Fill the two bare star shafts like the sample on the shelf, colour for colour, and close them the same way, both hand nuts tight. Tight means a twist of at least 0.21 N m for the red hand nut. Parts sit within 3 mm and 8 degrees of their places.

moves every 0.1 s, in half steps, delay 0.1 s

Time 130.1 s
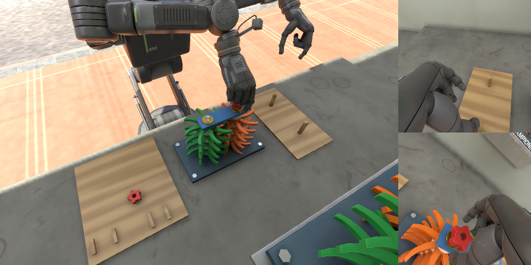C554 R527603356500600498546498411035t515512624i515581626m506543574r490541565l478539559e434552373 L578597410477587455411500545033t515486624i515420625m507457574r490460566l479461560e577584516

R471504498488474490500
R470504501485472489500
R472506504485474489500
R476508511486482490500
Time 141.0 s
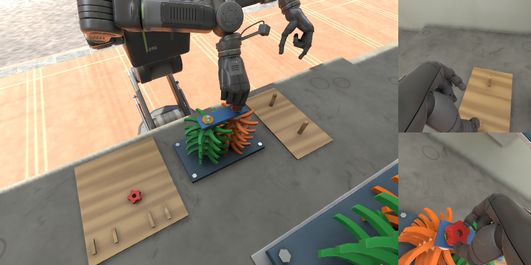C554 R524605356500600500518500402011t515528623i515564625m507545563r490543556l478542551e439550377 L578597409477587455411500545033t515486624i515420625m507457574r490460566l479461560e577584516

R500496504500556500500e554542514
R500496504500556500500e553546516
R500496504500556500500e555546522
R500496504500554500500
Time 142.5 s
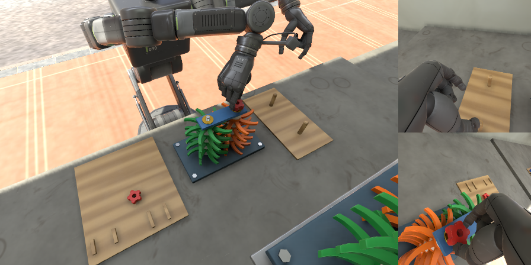C554 R525605357500600500449500414013t514527624i515565626m507545563r490543556l478542551e459562386 L578597409477587455411500545033t515486624i515420625m507457574r490460566l479461560e577584516

R494498500497486499500t501498500i500501500
R491500499496476500500t501495500i501504500m500500502r500499502l500499501
R487500501496470500500t500489500i500510499m500499506r500497503
R487498501496466500500t500484500i500513499m500498507r500498506l501498505
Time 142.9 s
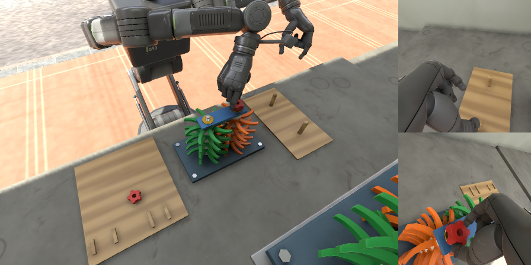C554 R524605357500600498458498409018t515524624i515569626m507545563r490542556l478542551e455561383 L578597409477587455411500545033t515486624i515420625m507457574r490460566l479461560e577584516

R486498503495466498500t500490500m500499507l501499503
R486498503493464498500t500497500m500500505r500500503l501499506
R488500502496464500500m499500504r500500502
R487500501496464500500r500500502l500499504
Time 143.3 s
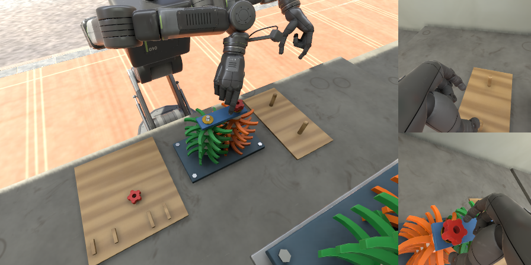C554 R522605357501600494483494402036t515511624i515581625m507543572r490540562l479540556e446558377 L578597409477587455411500545033t515486624i515420625m507457574r490460566l479461560e577584516

R487498501495466498500m500500501r500500502
R487498501493466498500r500500502
R488498502494464500500r500500502
R488500502496464500500
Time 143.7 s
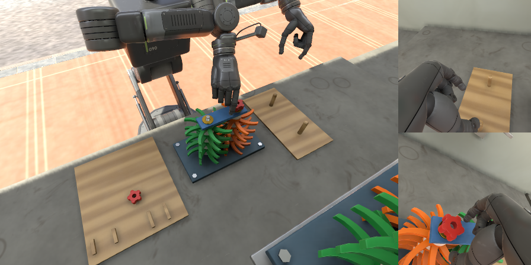C554 R520606357504599490508490401035t515512624i515582625m506543574r490540565l478539560e437557372 L578597409477587455411500545033t515486624i515420625m507457574r490460566l479461560e577584516

R487498501495464498500
R487500501495466498500
R487500501496466500500
R487500501494464500500
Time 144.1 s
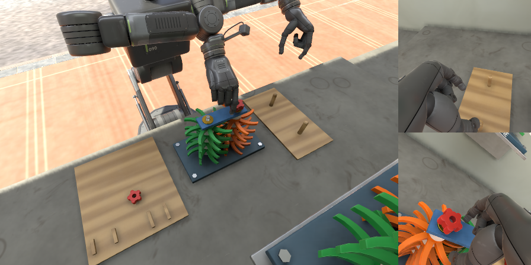C554 R518606357507599488534486407035t515512624i515582625m506543574r490540566l478539560e428557367 L578597409477587455411500545033t515486624i515420625m507457574r490460566l479461560e577584516

R485500501493464498500
R486500503495466498500
R489500504495468498500
R493504511492476495500
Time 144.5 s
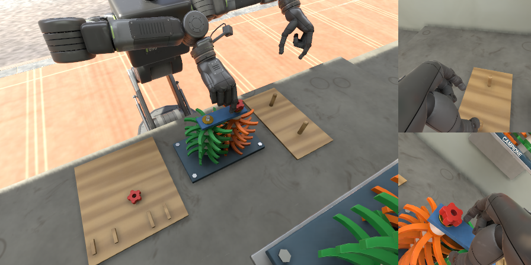C554 R516606357511598486556482419035t515512624i515582625m506543574r490540566l478539560e419559363 L578597409477587455411500545033t515486624i515420625m507457574r490460566l479461560e577584516

R497506520491484493500
R494504530494492496500
R491498533
R502498538i501497501
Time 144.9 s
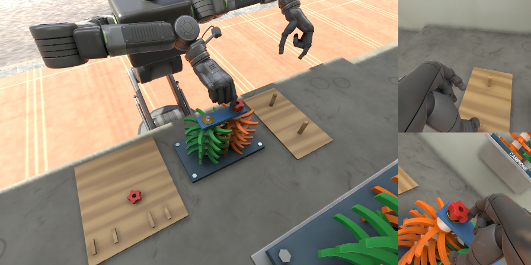C554 R515608360516597482566476429036t515512624i514584625m506543574r490540566l478539560e415561362 L578597409477587455411500545033t515486624i515420625m507457574r490460566l479461560e577584516

R515498539i502496501
R529498532i503498501
R537500518
R538500498i502502500
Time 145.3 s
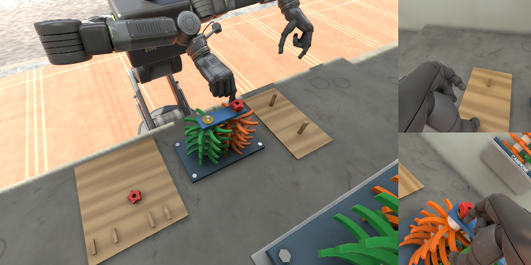C554 R517607367517597482566475429033t515512624i514578625m506543574r490540566l478539560e420559363 L578596410477587455411500545033t515486624i515420625m507457574r490460566l479461560e577584516

R532498484i501504500
R519498471i501505500
R507498463i500507500
R492498462i499507500
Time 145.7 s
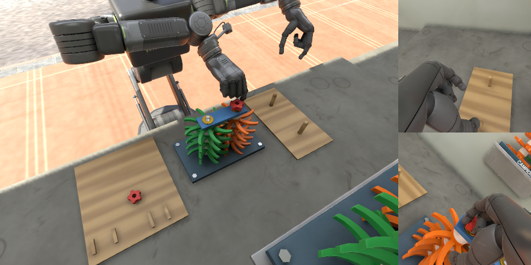C554 R525608365516597482566476429032t515512624i517577625m506543574r490540566l478539560e425561364 L578597410477587455411500545033t515486624i515420625m507457574r490460566l479461560e577584516

R481498462501502502500i498508500
R484488463510502509500
R494480466520502518500
R504482481519494516500i498499500
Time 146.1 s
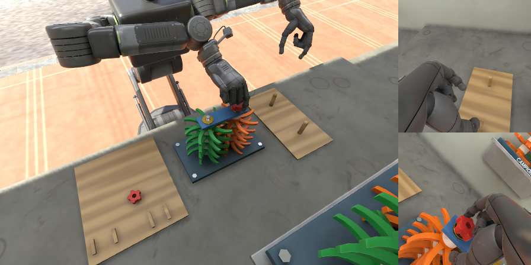C554 R524607358513598485567480429037t515512624i517585626m506543574r490540566l478539560e422562363 L578597410477587455411500545033t515486624i515420625m507457574r490460566l479461560e577584516

R509490495511486511500i499497500
R507496497507480508500i500496500
R509496495507478508500
R507496495507480506500
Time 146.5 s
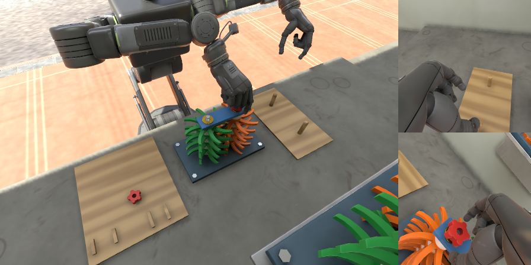C554 R525605355504600496574494433035t515512624i515583626m506543574r490540566l478539560e425562364 L578597409477587455411500545033t515486624i515420625m507457574r490460566l479461560e577584516

R506498498504484505500
hold
hold
hold
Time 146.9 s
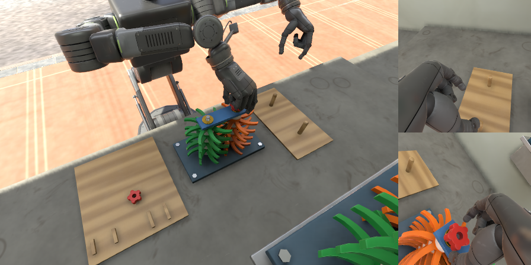C554 R526605354500600499582499442035t515512624i515581626m506543574r490540566l478539560e427564364 L578597409477587455411500545033t515486624i515420625m507457574r490460566l479461560e577584516

R491496504502540499500t500501500i500499500
R488496507503580501500t500508500i500492499m500500499r500500499l501501499
R490496508500598500500t500502500i500498500m500501500r499500500l501500500
R494496507500596500500t500507500i500494500
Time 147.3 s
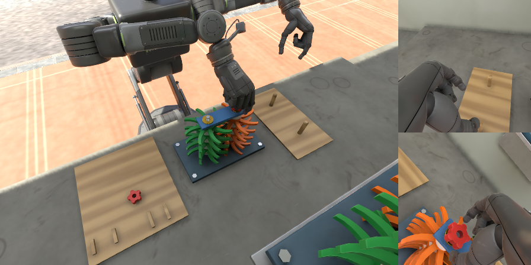C554 R525605355500600501563501422031t515514624i515579625m506543574r490540566l479539559e430561366 L578597409477587455411500545033t515486624i515420625m507457574r490460566l479461560e577584516

R495496504500560500500t501519497i502481497m500500498r500501498l500500498
R496498501498524501500t500503500i500496500m500500501r501500500l500501500
Ri500503501r500500501l500500501
Rt501511498i501488497m499500500r499500500l501500500
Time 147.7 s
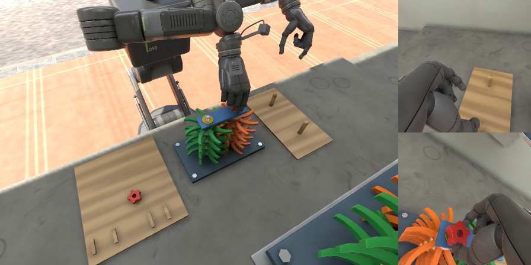C554 R525605356500600500523500403016t515525623i516568625m506544573r490540565l479539558e439557372 L578597410477587455411500545033t515486624i515420625m507457574r490460566l479461560e577584516

Rt503530491i504469489m500500497r500500497l500500497
Rt504540483i506461481l501500497
Rt504531488i505471488m500500497r500500497l501500497
Rt504525492i504477492m500500497r500500497l501501498
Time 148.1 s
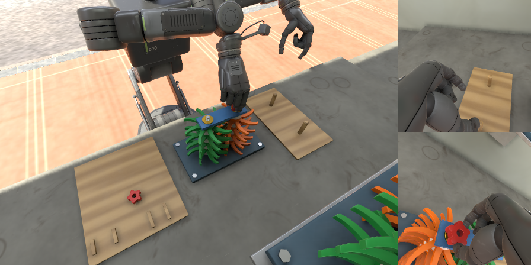C554 R525605356500600500522500403012t514527623i515565624m506544572r490540563l479539557e439557372 L578597409477587455411500545033t515486624i515420625m507457574r490460566l479461560e577584516

Rt504527491i504474490m500500497l500500498
Rt504523493i503478492m500500497r500500497l500500498
Rt504527490i504474489m500500497l500500498
R498498501500504500500t505531488i505470487m500500497r500501497l500501498
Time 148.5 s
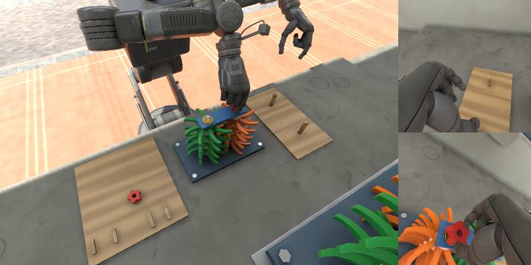C554 R525605356500600500522500403012t514527624i515565624m506544568r490540560l479540554e439557373 L578597409477587455411500545033t515486624i515420625m507457574r490460566l479461560e577584516

R498498501500520500500t506535485i507467484m500500497l500501498
R497498503500540500500t507539482i507464481m500500497
R500498504500550500500m500501498r500501499l500501499e547518523
R497498503500552500500
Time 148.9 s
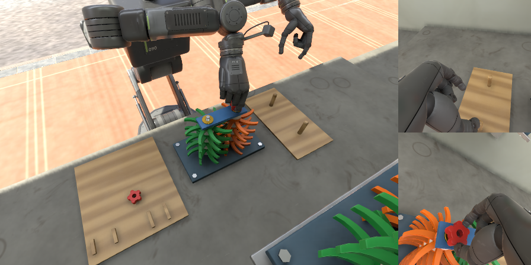C554 R525605356500600500508500400011t512528623i516564624m506544564r490541557l478541552e443557375 L578597409477587455411500545033t515486624i515420625m507457574r490460566l479461560e577584516

R497498503500552500500r499501499l500501499
R496498506500552500500
R498498505500552500500t513538482r500502499
R498498505500548500500
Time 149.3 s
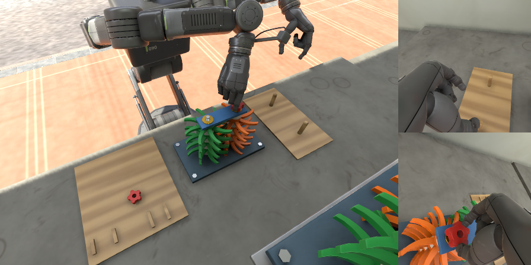C554 R525605356500600500471500404011t510528623i517564624m506545563r490542556l478542551e452560380 L578597409477587455411500545033t515486624i515420625m507457574r490460566l479461560e577583516

R498498505500530500500
R497498503500512500500
hold
hold
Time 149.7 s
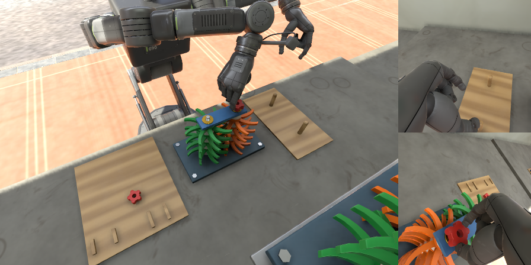C554 R525605357500600500450500414011t511528623i517565624m506545563r490543556l478542551e458562385 L578597409477587455411500545033t515486624i515420625m507457574r490460566l479461560e577583516

R498498501500494500500t506521494i502480493
R498498501500488500500t499500500i500499500
Rt499499500i500501500
R496498501502492499500t500501500i501499500
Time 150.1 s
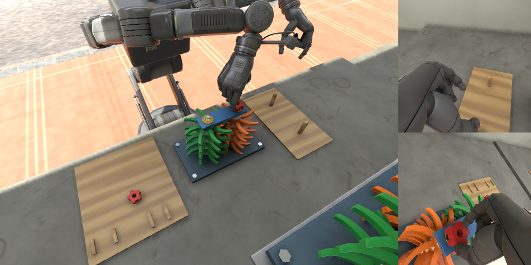C554 R525605357500600500453500412013t512527624i516566625m506545563r490543556l478542551e457562385 L578597410477587455411500545033t515486624i515420625m507457574r490460566l479461560e577583516

R497498499500462500500t500501500i500499500
R496498495500428500500t500500499i501500500
R496498495501412497500t501491500i501507500m500499503r500499502l500499501
R498498494501406497500t502486500i500514500m500500506r500496504l501497503
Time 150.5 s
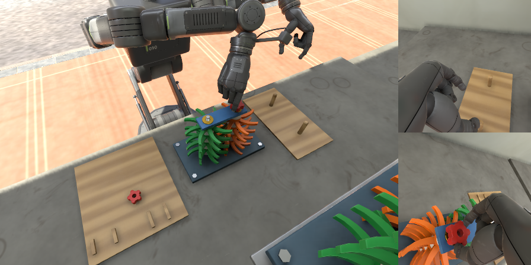C554 R525605357499600500479500402016t512525624i516568625m506545563r490543556l478542551e450559379 L578597410477587455411500545033t515486624i515420625m507457574r490460566l479461560e577583516

R500498496500406500500t503487500i500515499m500500506r500499505l500499504
R501496497500408500500t502495501i499508500m500500506r500499503l500499503
R501496497499408498500t501501500i499499500m500499505r499501504l501499505
R499498498499414498500t501507500m500499504r500499506l501499505
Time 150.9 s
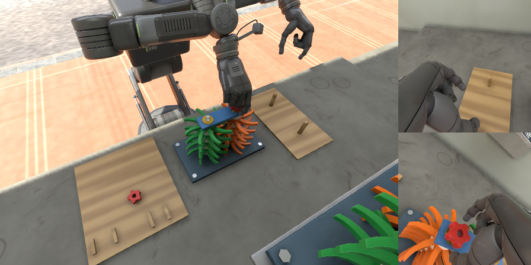C554 R525605356499600500546501411037t514511624i516583625m506544570r490541560l478540554e434560368 L578597409477587455411500545033t515486624i515420625m507457574r490460566l479461560e577583516

R497498499499446498500t500507500i499495500
R497498499502480499500i500495500
R498498501502496499500t500503500i500495500
Rt500503500i500495500
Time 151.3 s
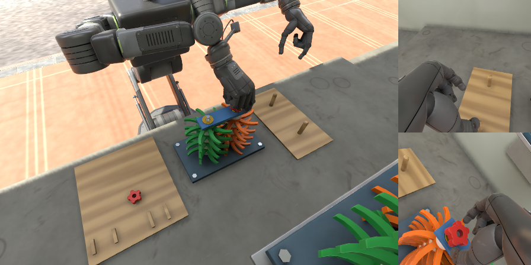C554 R525605355500600500578500437027t515519624i515578625m506543574r490540566l479539559e427565363 L578597409477587455411500545033t515486624i515420625m507457574r490460566l479461560e577583516

Rt500503500i500495500
Rt500499500i500496500
Rt500498500i500496500
Ri500496500
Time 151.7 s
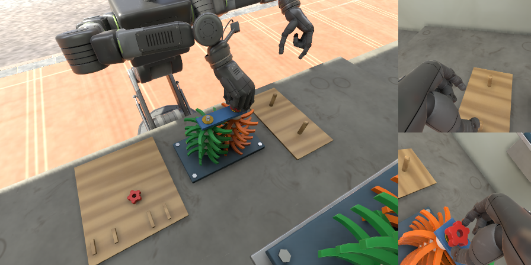C554 R525605355500600501578500437022t515519624i515571625m506543574r490540566l479539559e427565363 L578597409477587455411500545033t515486624i515420625m507457574r490460566l479461560e577583516

Ri500496500
Ri500496500
Ri500496500
Rt500505499i500496499
Rt501518496i502484495m500500498r500500498l500500498
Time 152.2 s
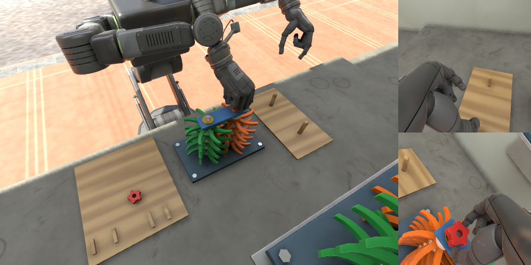C554 R525605355500600501578500437022t515518624i515567626m507543574r490540566l479539559e427565363 L578597409477587455411500545033t515486624i515420625m507457574r490460566l479461560e577583516

Rt503532491i505471488m500500497r500500497
R497496503t505536487i506465483m500500497l501500497
Rt506535485i507464481m500500497r500500497
Rm500500497r500500497l501501497
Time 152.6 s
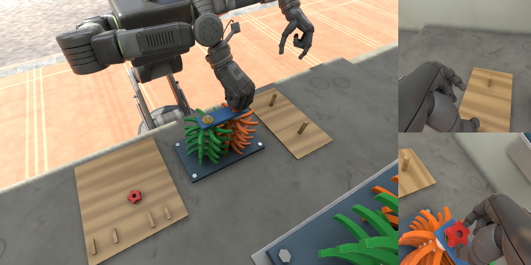C554 R526605355500600501578500437010t513528623i516564624m507543571r490540563l479539557e427565363 L578597409477587455411500545033t515486624i515420625m507457574r490460566l479461560e577583516

Rt507537484i507462480m500500497r500500497
Rt507536484m500500497r500500497l500500498
R497496503500504500500m500500497r500500497l500500498
R496496501500522500500
